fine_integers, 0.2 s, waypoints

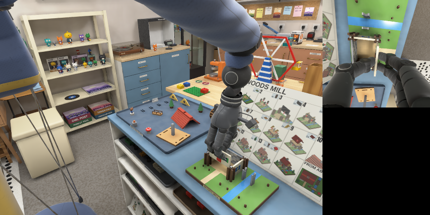R 474 -775 111, -3 10 -99, -99 14 4, 0, tips 0 -11 176, 15 11 177, -15 10 178. Camera -47 -1036 544, 63 64 -43, 69 -72 -7
47392,-77544,11120,-20265,23381,1434,0,0,-1133,17601,1517,1064,17745,-1517,973,17795

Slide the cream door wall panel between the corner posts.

47351,-77564,10534,-20252,23383,1415,0,0,860,16617,1517,-355,17121,-1517,-574,17056
